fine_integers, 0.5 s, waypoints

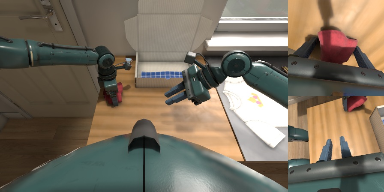R 385 -85 144, 0 70 -71, 100 -1 -1, 22. L 501 140 13, 0 0 -100, -96 -29 0, 99. Base. Head 0 53. Camera 104 0 528, 60 0 -80, 0 -100 0
38545,-8522,14435,-17690,-17543,-7196,2173,50116,13998,1332,-25276,18653,85,9855,0,0,0,4,9234

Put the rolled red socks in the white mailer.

38544,-8519,14430,-17691,-17542,-7194,2173,50118,14024,1336,-25112,18521,509,6156,-31,60,0,2,9232
